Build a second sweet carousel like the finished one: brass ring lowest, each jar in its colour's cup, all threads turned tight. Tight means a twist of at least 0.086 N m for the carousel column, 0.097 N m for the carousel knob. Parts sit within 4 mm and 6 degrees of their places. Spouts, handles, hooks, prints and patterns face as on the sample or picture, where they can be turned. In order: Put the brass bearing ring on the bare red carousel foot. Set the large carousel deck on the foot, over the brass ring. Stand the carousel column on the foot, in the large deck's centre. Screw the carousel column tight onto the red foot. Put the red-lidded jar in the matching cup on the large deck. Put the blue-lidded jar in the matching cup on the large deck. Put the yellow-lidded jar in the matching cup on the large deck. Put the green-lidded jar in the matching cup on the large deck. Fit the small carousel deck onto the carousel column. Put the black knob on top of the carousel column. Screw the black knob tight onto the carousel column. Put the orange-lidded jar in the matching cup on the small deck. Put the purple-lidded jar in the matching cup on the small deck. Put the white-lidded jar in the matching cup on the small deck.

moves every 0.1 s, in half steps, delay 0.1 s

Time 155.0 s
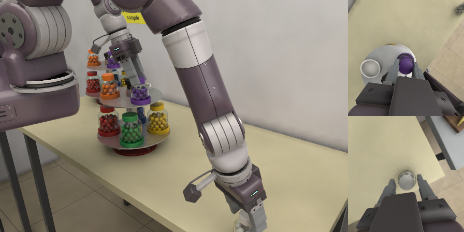C522 R534607372530594517548500412056e484492375 L470561470533594490470500405036e413448475

R498498501500500500460 L498500501
hold
L498490501
L496476502
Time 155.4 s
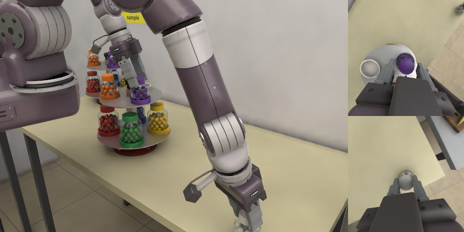C522 R534608372530594517548500412036e485492375 L470561470533594490470500405060e414448475

R498490501 L498458510
R496478502 L501442526500498500500
R497462512 L504448556500496500500
R495448531500496500500e499450516 L508470589500492500500
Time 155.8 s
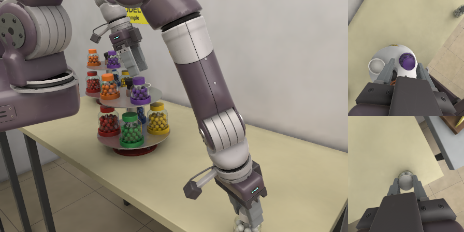C522 R534605372530594516548500412036e484491375 L470552474533594490471500404060e411442476

R494440554500492500500 L511494609500488500500
R493440576500488500500 L512514616500486500500
R492444592500486500500 L511528614500486500500
R492448601503486501500 L510534612503486501500
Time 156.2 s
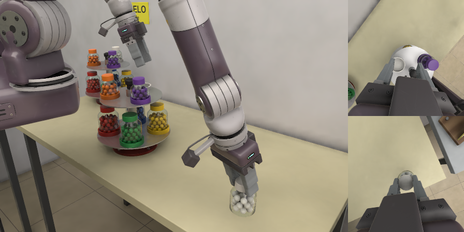C522 R533593384529594517553499415036e483480381 L473552496533594492479499402060e411442485

R492454605503486501500 L509536610503486501500
R492458605502486499500 L510536608502486499500
R491458608502484499500 L511534603502486499500
R491458608503484501500 L507532591502488499500
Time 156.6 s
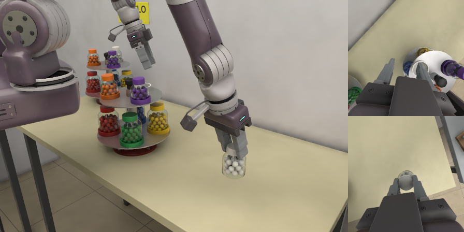C522 R532584406527594520561499421036e480471393 L476559518534594495488499401060e418449497

R488460607501484502500 L506524574504490498500
R485460606500486500500 L504516551
R481458606502486499500 L503508530502496499500
R473458603503484501500 L499502512
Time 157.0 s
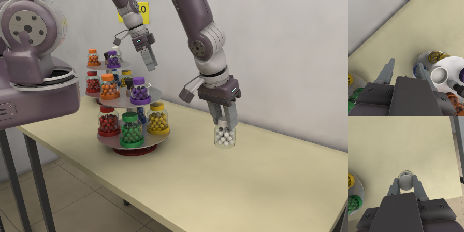C522 R529576428525594523569499428036e479463405 L477564532534594497493500400060e421455506

R465458600503484501500
R460458598502484499500
R452456595502486499500
R444456592501486502500
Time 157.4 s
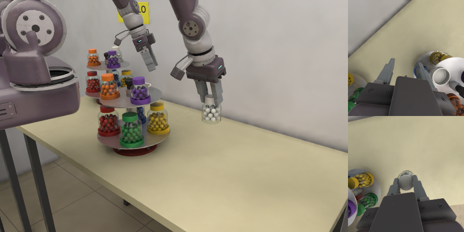C522 R522567449523594526577499436036e474456415 L477564532534594498494500400060e421456507

R437458587501484502500
R431460583501484502500
R426458578503486501500
R420458575503486501500
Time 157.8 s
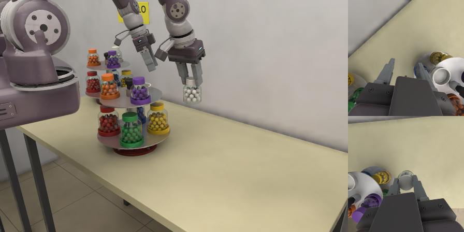C522 R509559466520594528583499444036e467449423 L477564533534594498494500400060e421456507

R418458571501484502500
R416460570501484502500
R417462572501486502500
R417464572501486502500
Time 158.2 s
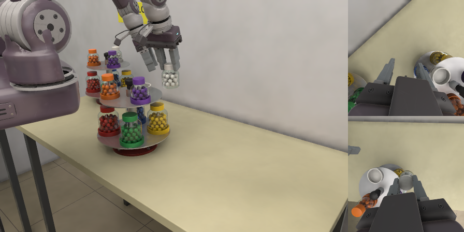C522 R492551481517594530588500453036e457443427 L477564532534594498494500400060e421456507

R417472572500484500500e476498511 Le507496506
R414482571503484501500
R424500564503486501500
R443522549501488502500
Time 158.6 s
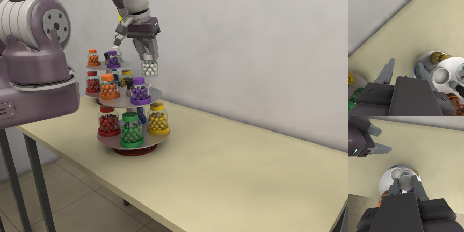C522 R475546495513594532593500462036e448442431 L477564533534594498494500400060e422455507

R463534530
R484532512500496500500
R494522501502498499500
R498510496
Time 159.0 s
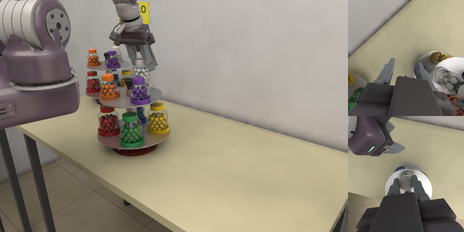C522 R469553501512594532594500467036e446446438 L477564533534594498494500400060e422455507

R498502496
hold
hold
hold
hold
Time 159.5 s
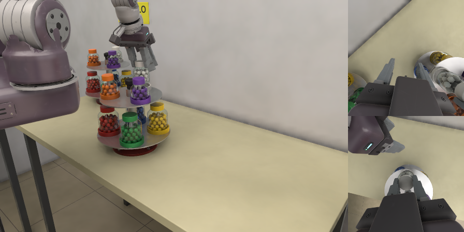C522 R469554501512594532594500467036e446447439 L477564533534594498494500400060e422455507

hold
R500498496 L502498495
hold
L500498496
hold
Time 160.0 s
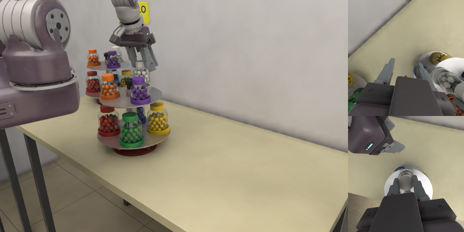C522 R469554501512594532594500467036e447447439 L477564532534594498494500400060e422456507

hold
R498506496
R497516495
R498522496
R498522496
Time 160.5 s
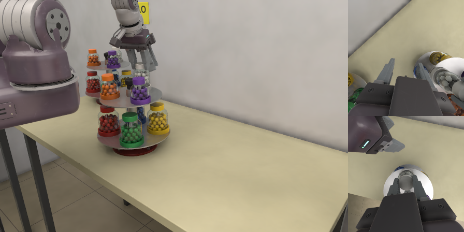C522 R469556500512594532594500467036e447447440 L477564532534594498494500400060e422455507

R498520496
R498516496
hold
hold
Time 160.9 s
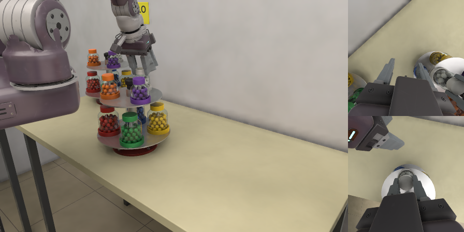C522 R469561500512594532594500467036e448450442 L477564532534594498494500400060e422455507

hold
R499498498500500500524
hold
hold
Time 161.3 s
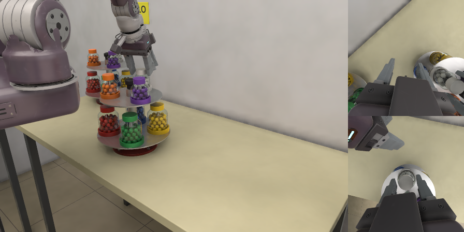C522 R469561500512594532594500467060e448450442 L477564532534594498494500400060e422455507

hold
R498492496
R497478495
R503462483
R510450464498500501500
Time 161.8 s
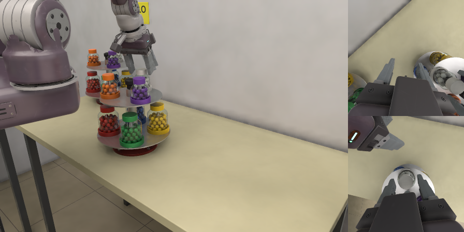C522 R469559500512594532594500467060e447449441 L477564532534594498494500400060e422455507

R516448440496500502500
R524452418495500503500
R530460402494500501500
R532466397494500501500
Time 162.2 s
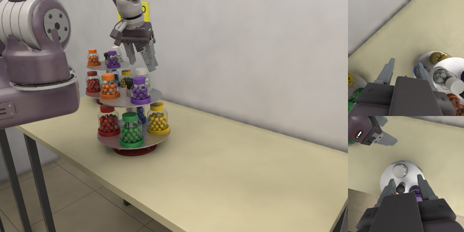C522 R472549489511595531594500467060e447441430 L477564532534594498494500400060e422455507

R530472393492500502500
R531476395492500502500
R530478402492500502500
R526482413
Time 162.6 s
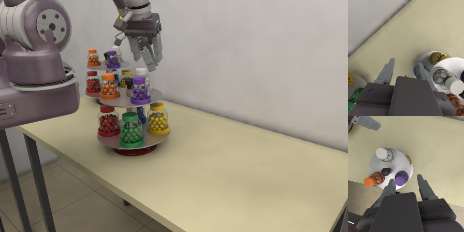C522 R479542468509596527594500467060e445436415 L477564532534594498494500400060e422456507

R520486429494502501500
R514492449
R508494470496500500500
hold
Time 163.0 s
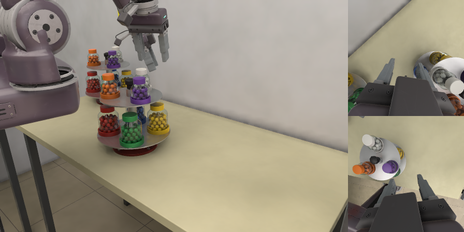C522 R483539454508597524594500466060e442434407 L477564532534594498494500400060e422456507

hold
R499500498
hold
hold
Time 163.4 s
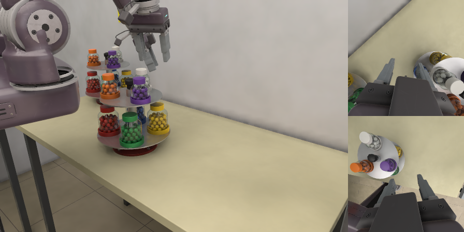C522 R484539452508597523594500467060e442434406 L477564532534594498494500400060e422456507

hold
hold
hold
hold
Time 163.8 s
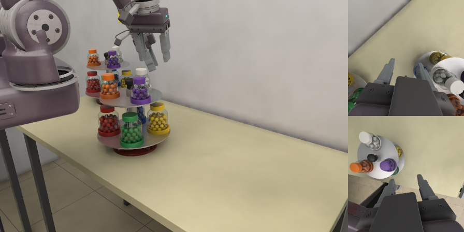C522 R484539452508597523594500467060e442434406 L477564532534594498494500400060e422456507

hold
hold
hold
hold
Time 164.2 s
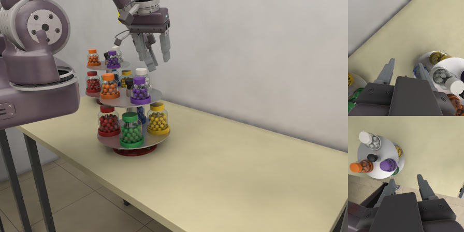C522 R484539452508597523594500467060e442434406 L477564532534594498494500400060e422456507

done
